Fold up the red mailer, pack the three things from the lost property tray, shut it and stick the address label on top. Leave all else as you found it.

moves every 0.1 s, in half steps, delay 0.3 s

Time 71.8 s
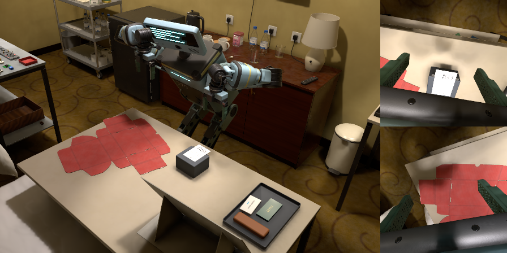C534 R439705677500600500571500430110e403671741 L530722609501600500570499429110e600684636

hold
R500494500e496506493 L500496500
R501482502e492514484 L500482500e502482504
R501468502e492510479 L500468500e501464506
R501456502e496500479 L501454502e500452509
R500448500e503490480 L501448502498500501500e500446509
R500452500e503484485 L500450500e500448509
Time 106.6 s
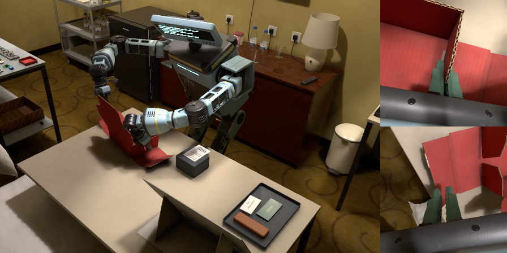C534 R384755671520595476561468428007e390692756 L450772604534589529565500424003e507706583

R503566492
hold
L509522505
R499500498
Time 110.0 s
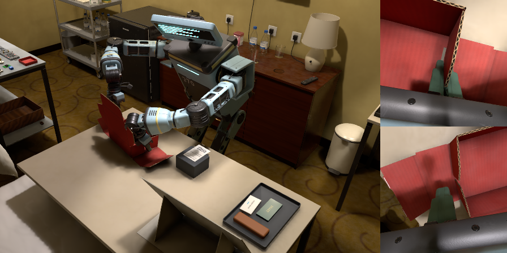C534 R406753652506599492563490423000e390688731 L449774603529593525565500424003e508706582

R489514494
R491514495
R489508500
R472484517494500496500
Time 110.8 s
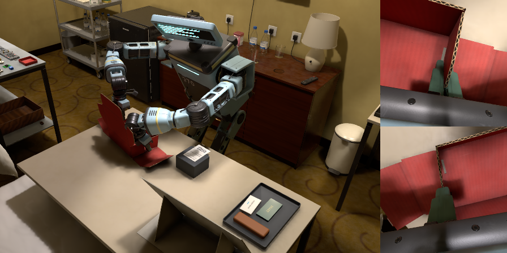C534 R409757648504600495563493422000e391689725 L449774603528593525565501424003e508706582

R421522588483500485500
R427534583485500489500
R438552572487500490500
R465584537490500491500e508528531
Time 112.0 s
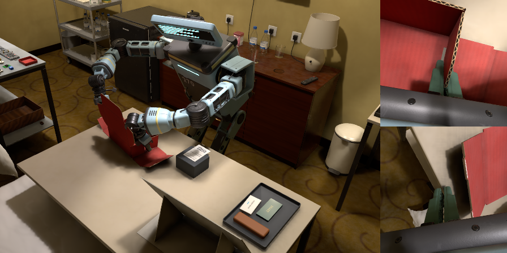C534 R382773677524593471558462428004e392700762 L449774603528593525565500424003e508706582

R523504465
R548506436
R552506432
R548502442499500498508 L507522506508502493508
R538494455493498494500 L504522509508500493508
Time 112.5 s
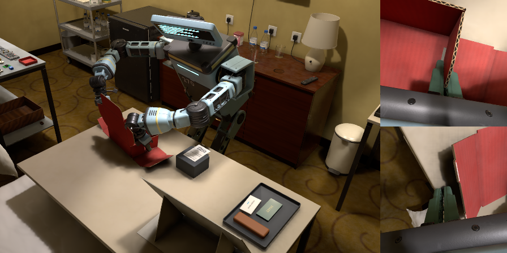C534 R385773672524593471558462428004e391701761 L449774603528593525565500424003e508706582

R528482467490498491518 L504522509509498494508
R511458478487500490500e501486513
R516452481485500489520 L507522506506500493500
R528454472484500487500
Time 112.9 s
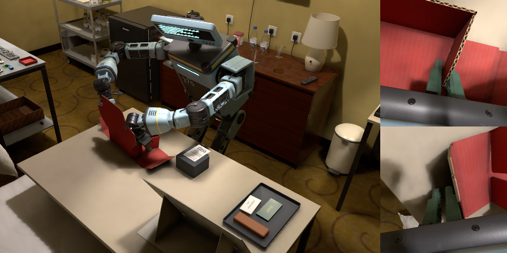C534 R393771662526591468558459430014e390702753 L449774603529592524564500423008e508706582

R544458463483500485500
R563466453489500489500
R576474448
R576488448 L506522504
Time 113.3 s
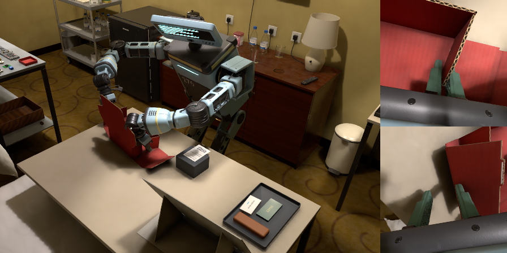C534 R398761657534584458553446435040e390700755 L449774603529592525564500423008e508706582

R564506460503498501500e496492452
R543520479518494502500
R522528496533488502500
R512534504542486503500 L506522504506498493508
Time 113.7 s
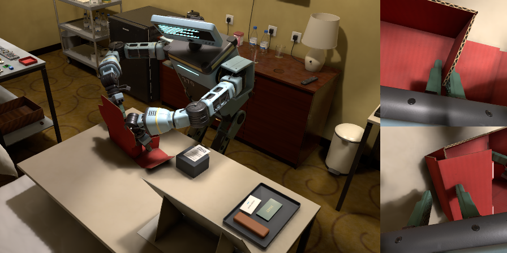C534 R412756647536582455552443436041e389700749 L450774603529592525564500423008e508706582

R511536506542488503500
R509536507544490502500
R509534507544492502500
R507532506544492502500
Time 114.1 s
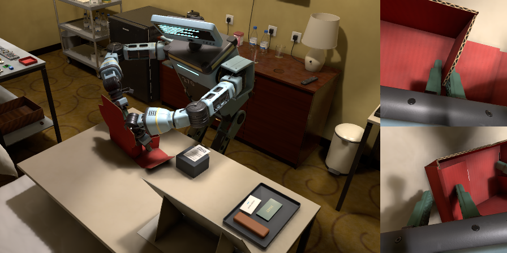C534 R417760646537590477557458430041e389697736 L449774603529592525564500423009e508706582

R507530506544494502500
R506534509544496502500
R504532509542498503482
R497522514529498502500
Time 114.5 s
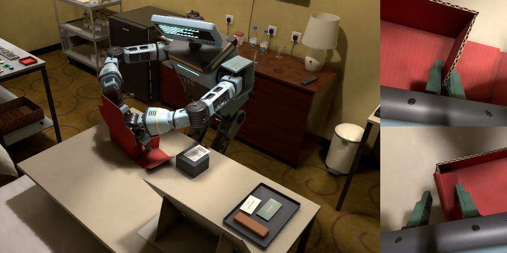C534 R419765647537593506562481424041e392697720 L449774603530592525564500423009e508706582

R488512520513500501476
R482508526505500502500
R481502523503500503490 L508522503506498493500
R486500514503500501491 L509522501505498491497
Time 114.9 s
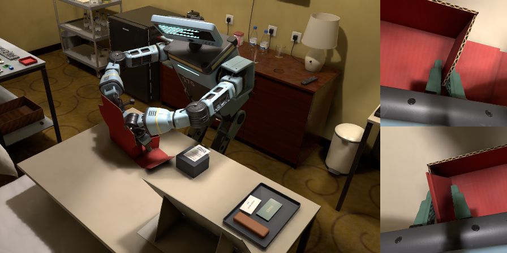C534 R420769647536589527563498423023e397698706 L449774603529593524564500423008e508706582

R491498510503500501491
R493500509503500501492
R494502507504500500493 L506522500
R494502507504500500493
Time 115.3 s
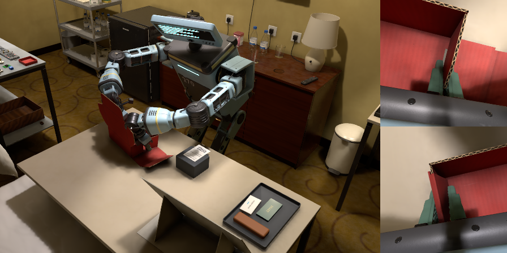C534 R418769650536589527563499423015e396698709 L449774604529592525564501423003e508706582

R495502504503500501494
R495502504502500499494 L506522500503498492508
R495502504502500499495
R497500503502502499495
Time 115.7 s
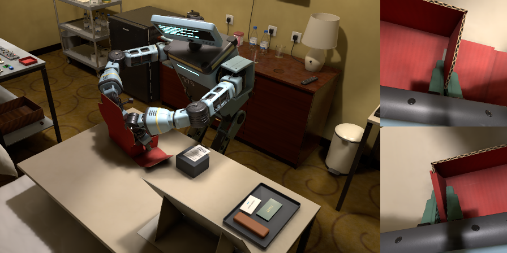C534 R418769651535589528563500423011e396698709 L449774604529592525564501423003e508706582

R497500503
hold
hold
hold
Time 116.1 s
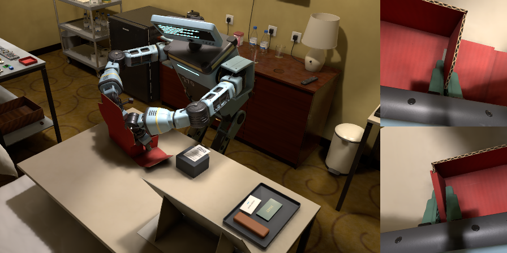C534 R418769651535589529563501423009e396698708 L449774604529592525564501423003e508706582

hold
hold
R498524501499502498504e500506500 L506516500506498493504
R499542498497502499517 L506512498
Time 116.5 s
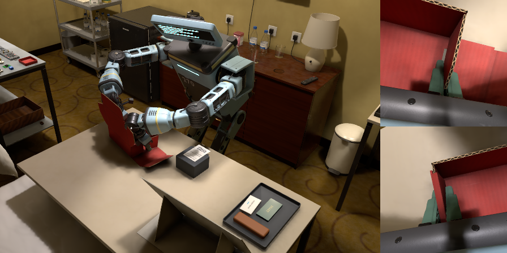C534 R418769651534589529564501423009e396698708 L449774604529592525564501423003e508706582

R499538498 L504510499
R499530503504500499500
R497528508513500499500 L504510500506498493500
R494528513520500503500
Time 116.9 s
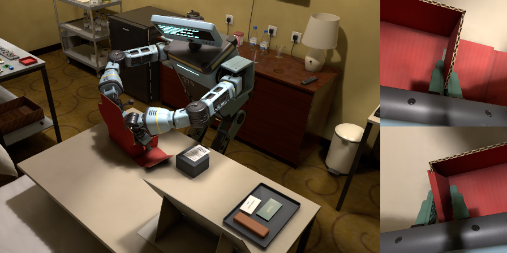C534 R418771650534590526563499422026e396698708 L449774603529592524564500423003e508706582

R493532516524500506500
R492534518525500503500 L504508500506498493510
R496532517521498498500 L504500500504498494506
R500530511514498492500 L503490501505500496510
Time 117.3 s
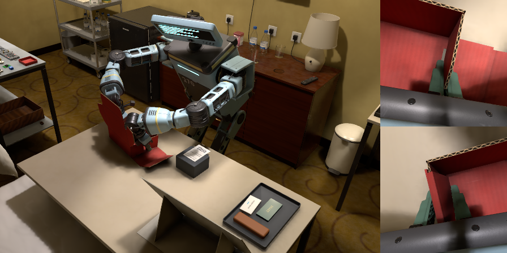C534 R417772651528591529562506422026e396698708 L450774603529592524564500423003e508706582

R508524503503498480500 L500482500
R514516497493498471493 L495472498500502500500e499478498
R513514499497498475500 L487442490491502510500e508454488
R506516504505498485493 L484414483484500519500e525438477
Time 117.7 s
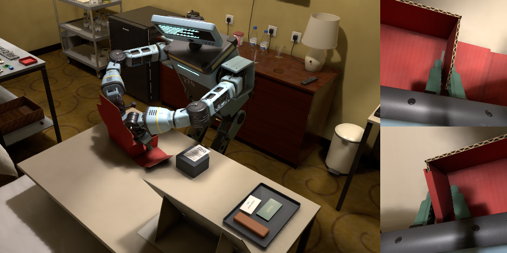C534 R416773651524592532562511422026e397697705 L450772604531592526564500423014e508706582

L497418465485498527500
R502518506512500491494 L512438448490498534496
L527462433496496538500
R502518506510500492497 L538478427500496537500
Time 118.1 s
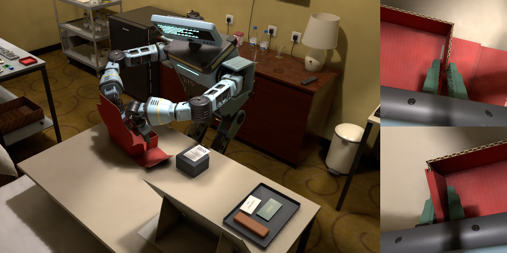C534 R418772650532592524563499422015e396698709 L448758601521596518563501422014e511697579

L548492421504498533500e618506462
R502518506507498491497 L554506418509498529500e616512473
L559520416511498522500
L561532420512500514503
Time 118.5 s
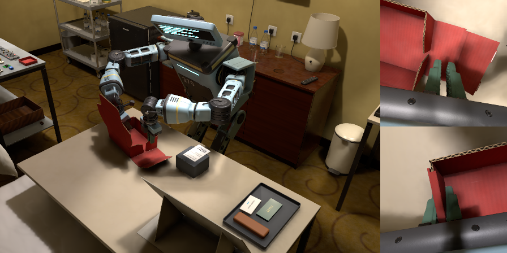C534 R418772650532591525563500422009e396698709 L455750587494599516563516424010e531693569

L555548428513500510500
L544562442512500508495
L520586470509500505500
L499596496e495534504
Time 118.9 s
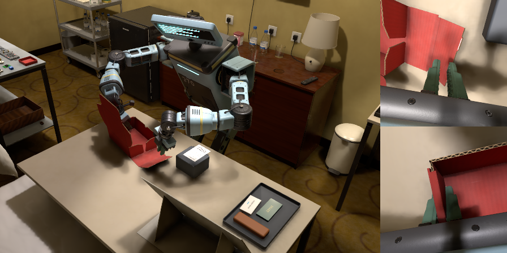C534 R418772650532591525563500422009e396698709 L468755570480595524560531426013e554697565

L491566506
L496524500500500500500
hold
L499502498500500500503
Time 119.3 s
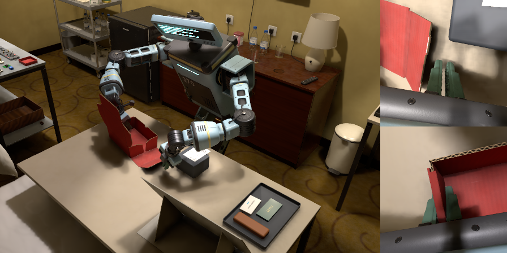C534 R418772650532591525563500422009e396698709 L472772566477593529558537428007e558705566

L497500499500500500503
L497500499500500500497
L496502500
hold
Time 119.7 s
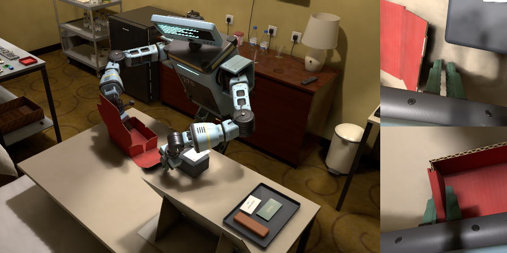C534 R418772650532591525563500422009e396698709 L472773566476593529558537428010e558706566

hold
hold
L496448489499504498516
L492400486495514498535
L475406512487542501500
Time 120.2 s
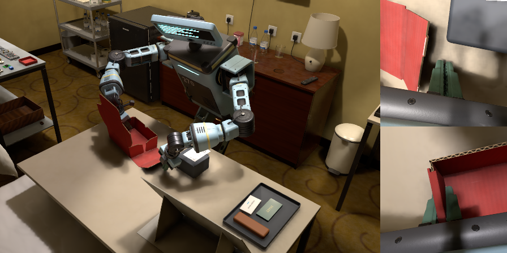C534 R418772650532591525563500422009e396698709 L471773566476593529558537428003e558706566

L458444547481570501529e440470500
L449466561478584500500e424474504
L448474564477584501514e424478509
L449484566477584503500e423484513
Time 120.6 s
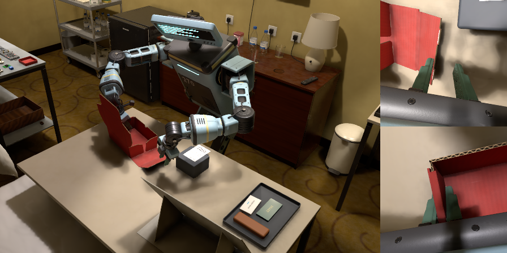C534 R418772650532591525563500422009e396698709 L469758566480594528548534419038e555700565

L446490565479584502500e419484519
L446502565479584502500e421490523
L444508565477582503500e420492527
L447524562479578502500e430500530
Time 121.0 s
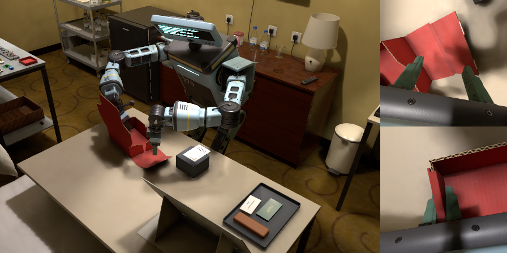C534 R418772650532591525563500422009e396698709 L459751579494598519489518402066e539695567

L452534553484570502500e436506530
L471532529490542502500
R502518506507500491517 L488524509496514501493
R505516507507502491500 L497514497
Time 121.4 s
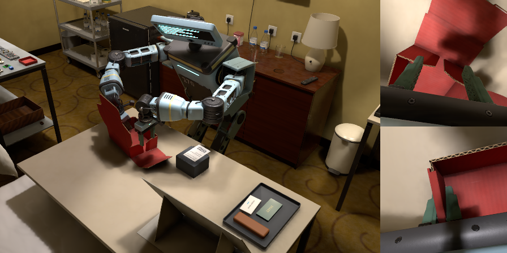C534 R418772650532591525563500422009e396698709 L448753594500600504434504425066e522694573

R507514506507504491500 L499518498
R507514506508504493500 L499518498500498500493
R505516507 L499522498
R503520507
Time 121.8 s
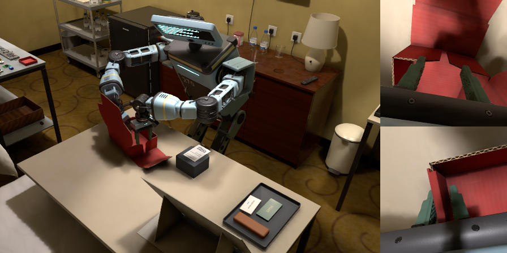C534 R418772650532591525562499422026e396699709 L444757598500600500421500439058e517695575

R503522507509500494500
R500526511512500497500
R497530514518500502500
R497532519523500504500
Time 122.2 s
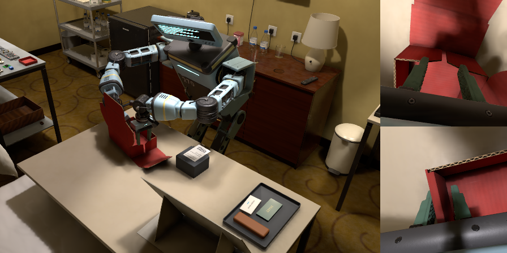C534 R418772650533591525561499421026e396699709 L444758598499600499421499439050e517695575

R496534521525500503500
hold
R501532514
R507526508502500482500
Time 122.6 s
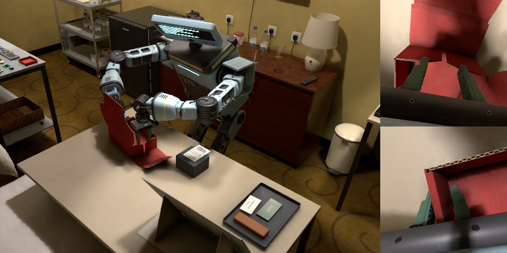C534 R417773651528591530561508421026e397698706 L444758598499600499421498439050e517695575

R513518499491498473493
R512516502495498476500 L499516498501500497500
R507518506503500486493
hold
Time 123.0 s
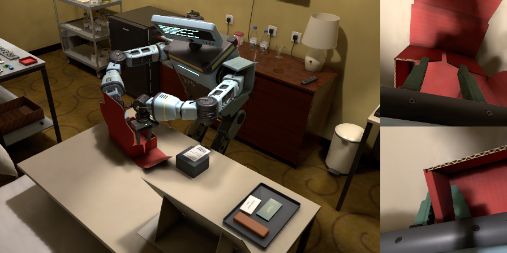C534 R417773651527592530560508421026e397698706 L444758598499600499421499439050e517695575

R505520507510500492495
hold
R505520507507500491496
hold
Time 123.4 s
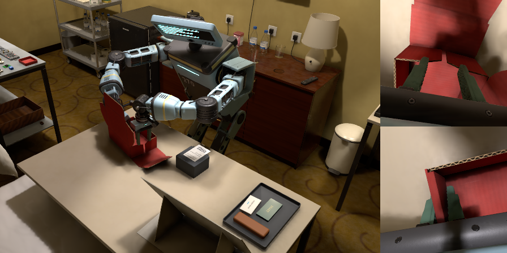C534 R418772650533591524561499421013e396699709 L444758598499600499420499439050e517695575

hold
R505520507508502493504
hold
hold
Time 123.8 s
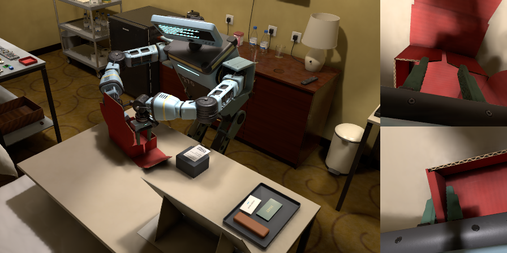C534 R418772650532591525562499421011e396699709 L444758598499600499420499439050e517695575

R505510502507502491510
R504500499507502491503e506500487
R503494501
R498492501507500495494
R497490503
R496488501503500497500
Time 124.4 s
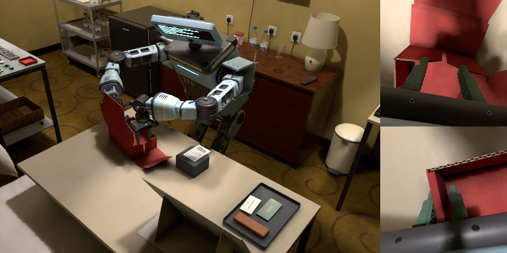C534 R418772650534591526561499421018e396699708 L444758598499600499420499439050e517695575

R496492501
hold
L501518497502498499497
R497502499500500500488
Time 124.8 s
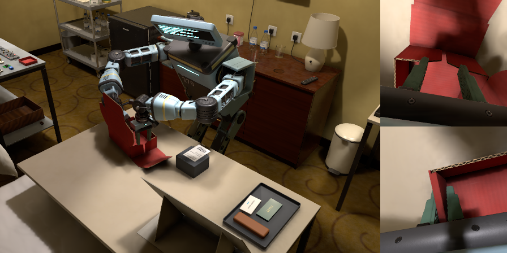C534 R418769650535589528562500421012e396697708 L444758598499600499420499439051e517695575

R499500498
hold
hold
hold
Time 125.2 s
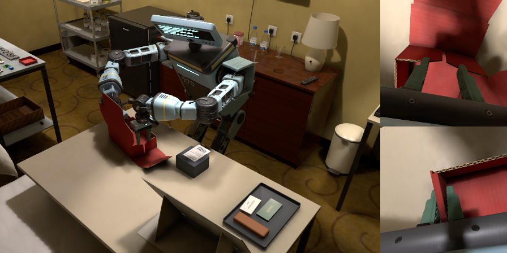C534 R418769650536589528562500421009e396697708 L444758598499600499421499439047e517695575

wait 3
R497520499499502498506
R499540498
R500548500
R500546500
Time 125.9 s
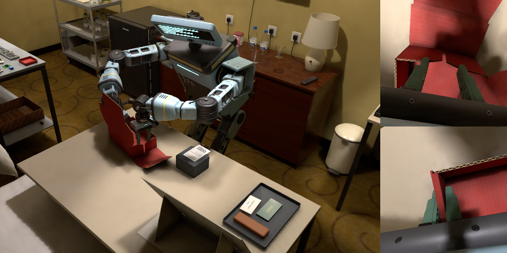C534 R418769650535589528562501421009e396697708 L444758598499600499421499439047e517695575

R503538503504502494506 L501516497503498497503
L501516497503498497503
R504532505507502491500 L501516497
hold
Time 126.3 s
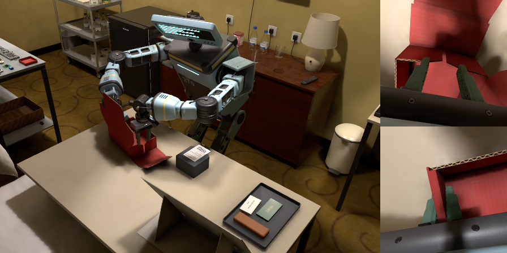C534 R417772650533591526562500422010e396699708 L443758598499600499421498439047e517695575

hold
hold
hold
R502530510515502494516 L501516497
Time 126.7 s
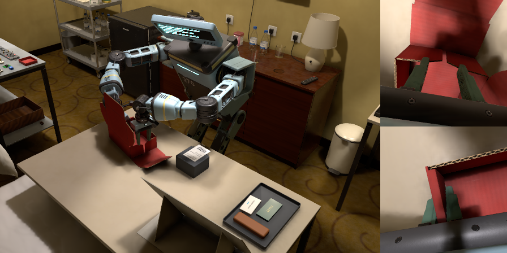C534 R417773649531592525562500422009e396699708 L444758598499600500421499439048e517696575

R499530513521502498500
R496530517524502501500
R497530519524502501500 L501514497501500497504
R498530518520502496500 L500502496501498497500
R503528514513502489500 L503488490502492499493
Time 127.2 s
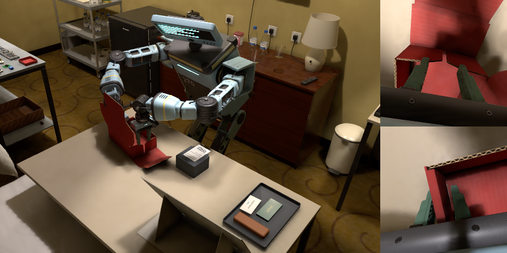C534 R417773650527592529562506421025e397698707 L444758598499600500421499439048e517696575

R509522505502500478500 L516472474508470499493
R514516499493500471493 L534460454514444499500
R513516499495500476500 L547470438520426496493
R508516503505500485493 L552488432523418497493e579500471
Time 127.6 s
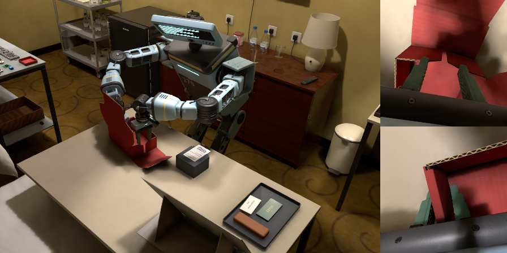C534 R416773650525592531561510421025e397697705 L445756597500600501423500436043e518695575

R505518507509500490500 L552502432525414497493e580504474
R503518507507500491495 L551510432525414497500e580510479
L548518431522416496500
R505518507508500493497 L549524429522414496493
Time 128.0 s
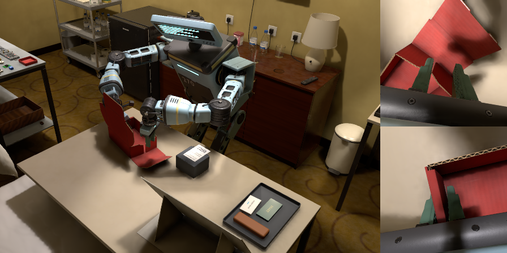C534 R417772649532591525562500421014e396699708 L455751584497599515469513406038e531694569

L548536431523416497500
R505518507508500493497 L542550438523422497493
R505518507507500491500 L519582467515450500500e533532502
L500606494507478501494e504538505
